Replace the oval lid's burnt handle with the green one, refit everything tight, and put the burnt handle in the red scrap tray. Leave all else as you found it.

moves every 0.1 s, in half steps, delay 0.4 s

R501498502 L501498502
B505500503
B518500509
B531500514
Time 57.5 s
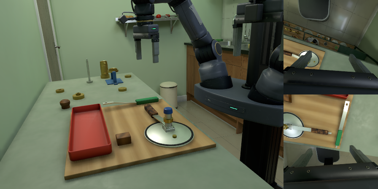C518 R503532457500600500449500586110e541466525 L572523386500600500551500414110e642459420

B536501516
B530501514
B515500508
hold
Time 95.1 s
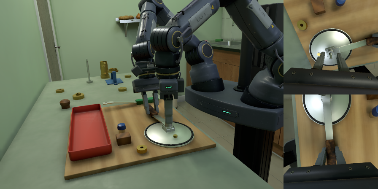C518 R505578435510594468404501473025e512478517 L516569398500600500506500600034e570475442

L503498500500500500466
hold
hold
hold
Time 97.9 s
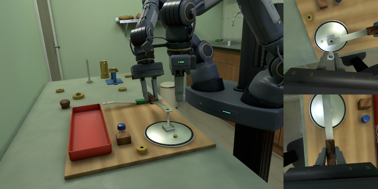C518 R503564434510594468404500473025e516474521 L524552397500600500506500600019e581466443

R400498478
R399498477
R399496477
R402498477
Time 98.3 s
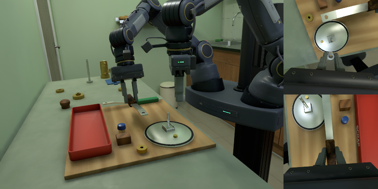C518 R484564430510594468404501473025e508482516 L524552397500600500506500600019e581466443

R427510484
R453520490
R479514495
hold
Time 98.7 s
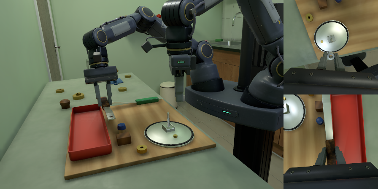C518 R461564425510594468404501473025e501495506 L524552397500600500506500600019e581466443

hold
hold
hold
hold
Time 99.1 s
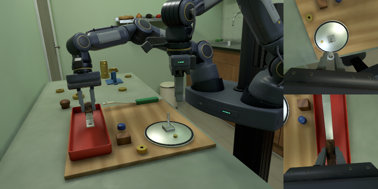C518 R450568422510594468404501473025e498505498 L524552397500600500506500600019e581466443

hold
R502496499
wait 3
R504514502
R504532502
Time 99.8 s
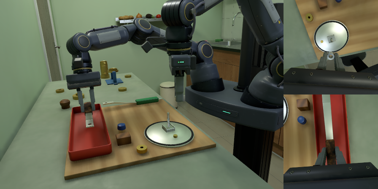C518 R449567422510594468404501473025e498505498 L524552397500600500506500600019e581466443

R501540502
R503536500
R503524500
R501512502498500501513
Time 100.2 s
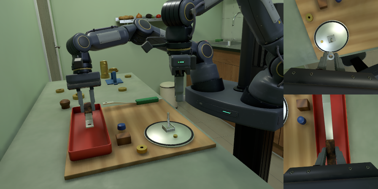C518 R450569422510594468404500473025e498506498 L524552397500600500506500600019e581466443

hold
R504498502500500500500
hold
hold
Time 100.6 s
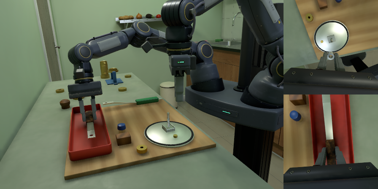C518 R450576422510594468404501473025e496508499 L524552397500600500506500600019e581466443

hold
hold
hold
R503480500
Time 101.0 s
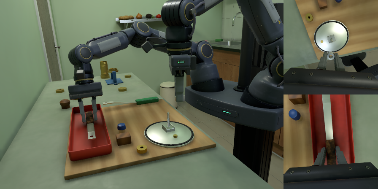C518 R450577422510594467404500473029e496508499 L524552397500600500506500600019e581466443

R504458502500502500500
R513442511500514500500
R525438524500528500514
R541458540500540500500
R555486552500550500500e535416569
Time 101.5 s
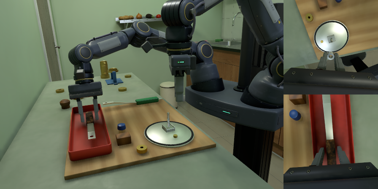C518 R450576422510594467404500473038e497508499 L524552397500600500506500600019e581466443

R563498560500556500500e547418565
R566500564500558500500
R567500562500560500500
R567500562502560499500
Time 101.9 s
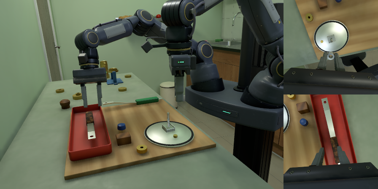C518 R455564427503594466400500492038e501494507 L524552397500600500506500600019e581466443

R566500564500558497500
R566500564500558497500
R567498565500560500500
R567498565500560500500
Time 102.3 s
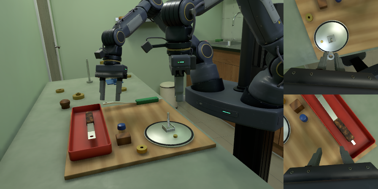C518 R466564439490594467404500529052e514476519 L524552397500600500506500600019e581466443

R566500564502560499500
R565504562502558499500
R548512546500548500500
R529520531500534500500
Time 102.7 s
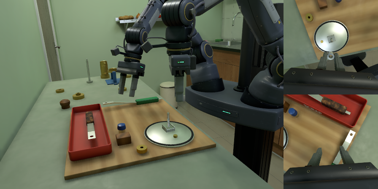C518 R482564454475594476431500572052e530464523 L524552397500600500506500600019e581466443

R513516515502518499500
R505506504
hold
hold
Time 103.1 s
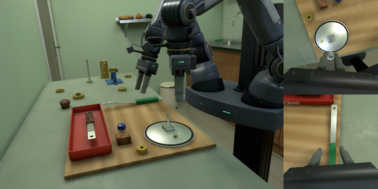C518 R494566467468594488465500594052e541459526 L524552397500600500506500600019e581466443

R504510499500500500488
R505522496
R505528496
R503528498
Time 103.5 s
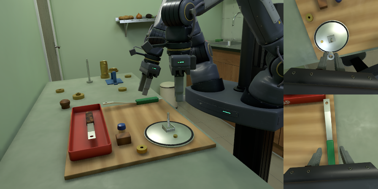C518 R496568468467594491473500596052e541459524 L524552397500600500506500600019e581466443

R502526499
R503524500
R501518502
R501508502
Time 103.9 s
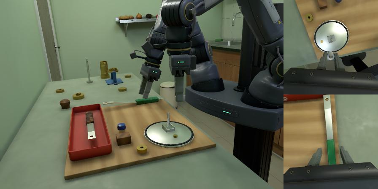C518 R496571468467594491473500596052e540459521 L524552397500600500506500600019e581466443

R503504500
R503500500
hold
R501498502500500500460
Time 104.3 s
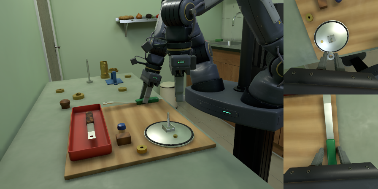C518 R496577468467594491473500596040e539460516 L524552397500600500506500600019e581466443

hold
hold
hold
hold
hold
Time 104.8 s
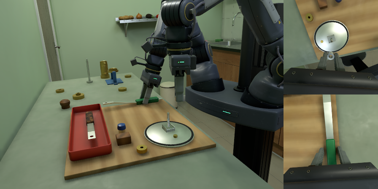C518 R496578468467594491473500596040e538461516 L524552397500600500506500600019e581466443

hold
hold
R502490499
R503480500
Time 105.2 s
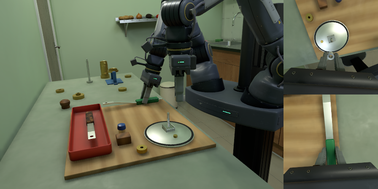C518 R496578468467594491473500596025e538461516 L524552397500600500506500600019e581466443

R503468500
R501462502498496501500
R502458499500480500500
R504460495500462500500
R505462489500454500500
R506464481500452500500
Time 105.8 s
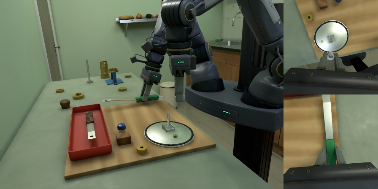C518 R497574468467594491473500596025e540460519 L524552397500600500506500600019e581466443

R506472471500452500500
R507482465500450500500
R508490460500450500500
R510496459500452500500
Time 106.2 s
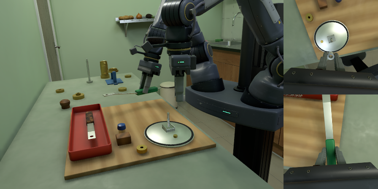C518 R497566467471594483450500587025e541459529 L524552397500600500506500600019e581466443

R511498457500450500500
R511498460498450501500
R511498460498450501500
R511498460500450500500
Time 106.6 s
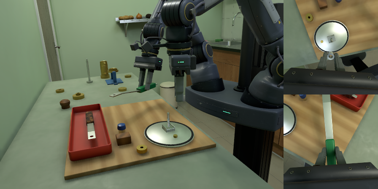C518 R498561459479594474422500563025e539460531 L524552397500600500506500600019e581466443

R511498460500450500500
R511500460500450500500
R512500462500450500500
R510500463498454501500
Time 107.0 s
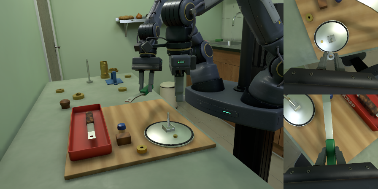C518 R500561450490594467404500529025e532463529 L524552397500600500506500600019e581466443

R510502463498458501500
R508508467500466500500
R506512481500480500500
R504514492e483514490
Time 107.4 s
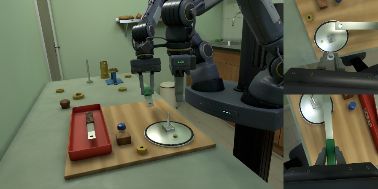C518 R502562441503594466400501492025e524467525 L524552397500600500506500600019e581466443

R503508498e490508497
Re496504498
hold
hold
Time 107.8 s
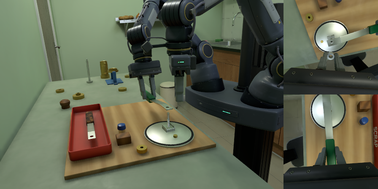C518 R503563435512594468405501467025e518472520 L524552397500600500506500600019e581466443

R500500503
R498504504
R498510504
R501514502 L498500501
R504514502 L481508501
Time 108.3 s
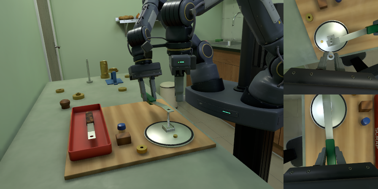C518 R503565434512594468406501467025e516473520 L524552397500600500506500600019e581466443

R503516500 L464518504
R500522500 L464532504
R501530502 L478538504498500501500
R503534500 L491526501
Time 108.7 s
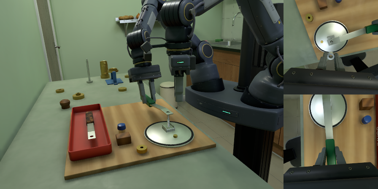C518 R503567435512594468406501467025e516474520 L523552397500600500506500600019e581467443

R503532500
R503524500
R503512500
R503504500
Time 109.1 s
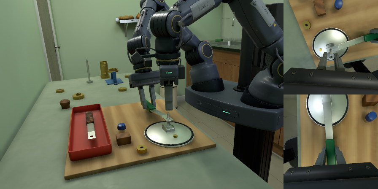C518 R503573435512594468406501467025e514476518 L516559398500600500506500600019e574471443

hold
hold
R501500502500500500510 L501506502
R501500502500500500509 L501512502
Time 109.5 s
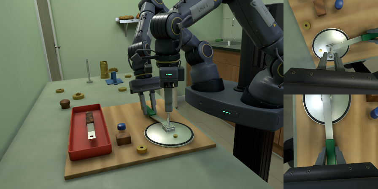C518 R503578435512594468405501467025e512478516 L516560398500600500506500600019e574472443

L502516499
L502516499
L503522500
L502530503
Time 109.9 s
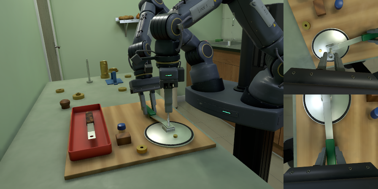C518 R503578435511594468406500467025e512478516 L516561398500600500506500600019e573472443

L501534502
L502530499
L503522500
L503514500
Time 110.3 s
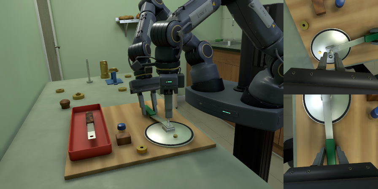C518 R503578435512594468406500467034e512478516 L516565398500600500506500600019e572473443

hold
L503500500
hold
hold
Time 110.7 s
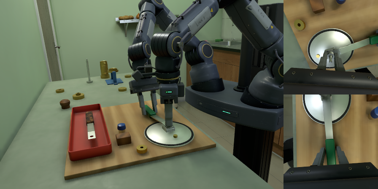C518 R503578435512594468406500467034e512478516 L516572398500600500506500600019e569475442

L503500500500500500525
hold
hold
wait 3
L501488502
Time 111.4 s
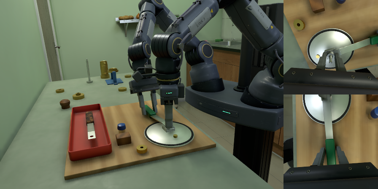C518 R503578435512594468406500467034e512478516 L516572398500600500506500600023e569476442

L501470502
L498448497500498500500
L493430490500494500500
L481440474500490500500
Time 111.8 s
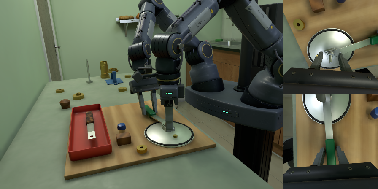C518 R503578435512594468406500467034e512478516 L516572398500600500506500600044e569476442

L460468452500488500500
R502500499 L445500438500486500500
L443518435500486500500
L447530437500488500500
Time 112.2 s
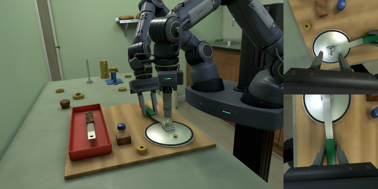C518 R503578435512594468406500467034e512478516 L514560396500600500503500600044e572473442

L451540442501488502500
L461542457501488502500
L480540475498492501500
L492528489498496501500
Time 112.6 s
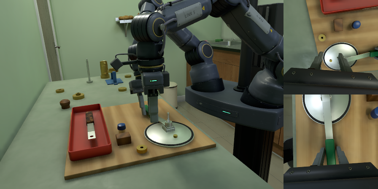C518 R503578435512594468405500467034e512478516 L503561383500600500493500600044e563482433

L499512498
hold
hold
hold
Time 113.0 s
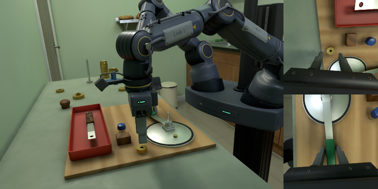C518 R503578435512594468406500467034e512478516 L495570375500600500486500599044e556495423

L504506502500500500494
L504518502
L502532503
L501538502
L503528500
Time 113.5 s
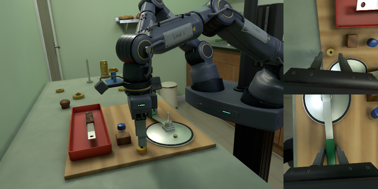C518 R503578435512594468406500467034e512478516 L495571375500600500485500599044e555496423

L503512500
L503502500
hold
hold
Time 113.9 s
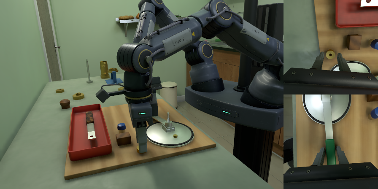C518 R503578435512594468406500467034e512478516 L495577375500600500485500599038e554498423

L501498502498500501462
hold
hold
hold
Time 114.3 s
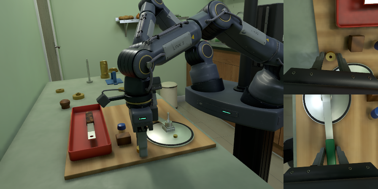C518 R503578435512594468406500467034e512478516 L495579375500600500485500599038e554499423

hold
hold
hold
hold
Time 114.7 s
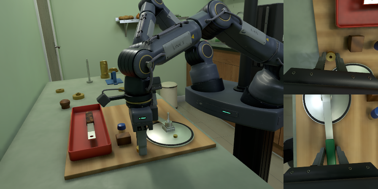C518 R503578435512594468406500467034e512478516 L495579375500600499485500599027e554499424

L503476500
R503498500500500500466 L505452504500498500500
L517430517500494500500
L532422534500490500500e524446537
L546428550500486500500e533436555
L559446564502486499500
L564468572502486499500
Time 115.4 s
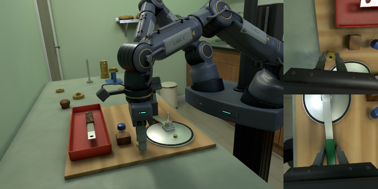C518 R503578435512594468406501467034e512478516 L496574375500600499485500599026e555496424

L566484571500486500500
L550502552499488498500
L531512532
L515510514502496499500
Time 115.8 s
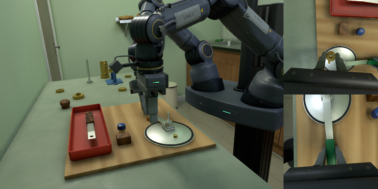C518 R503578435512594468406501467025e512478516 L505559385500600500476500597026e563482435

hold
L503498500500500500500
hold
hold
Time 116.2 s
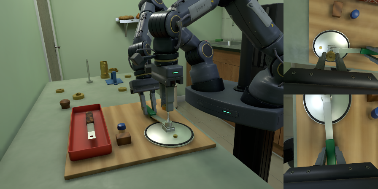C518 R503578435512594468406501467025e512478516 L515559397500600500468500595026e571474446

hold
hold
R501502502
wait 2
L500500500
L498504501
L498508501
L500510500
L503512500
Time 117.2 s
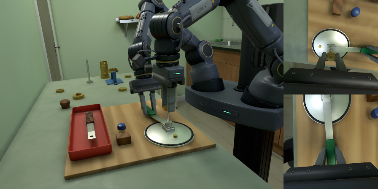C518 R503578435512594468406500467025e512478516 L516559398500600500467500594026e572473446

L503512500
L503514500
L503516500
L501516502
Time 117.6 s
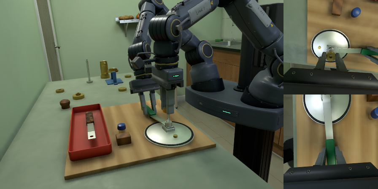C518 R503578435512594468406501467025e512478516 L515561398500600500467500594026e571474446

L501516502
L503514500
L502510499
hold
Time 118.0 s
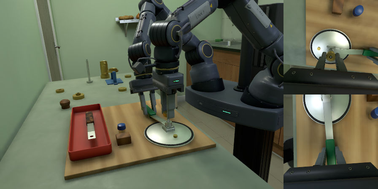C518 R503578435512594468406501467025e512478516 L516565398500600500467500594026e570475446

hold
L500502500500548500500
L500502500500596500500
L500502500501612502500
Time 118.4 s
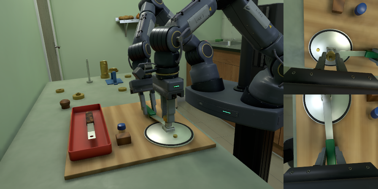C518 R503578435512594468405501467025e512478516 L516568398500600500467500594026e568476445

L500502500501614502500
L503502500500614500500
L503500500500616500500
L503500500500616500500
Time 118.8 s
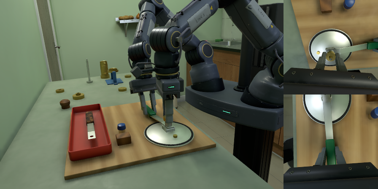C518 R503578435512594468406500467025e512478516 L516568398500600500491500600026e570475442

L501500502500616500500
L501500502500614500500e510498466
L501500502500614500500
L501500502500612500500
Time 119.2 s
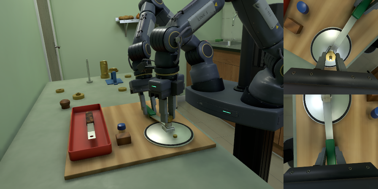C518 R503578435512594468406500467025e512478516 L516568398500600500568500573026e574472434

L503500500502612499500
L503500500502616499500
L503500500500614500500
L503500500500612500500
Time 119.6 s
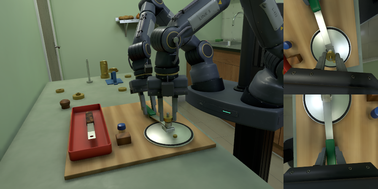C518 R503578435511594468405500467025e512478516 L516568398500600500598500483026e578470426

L501500502500614500500
L500500500500614500500
L500500500500616500500
L503500500500616500500
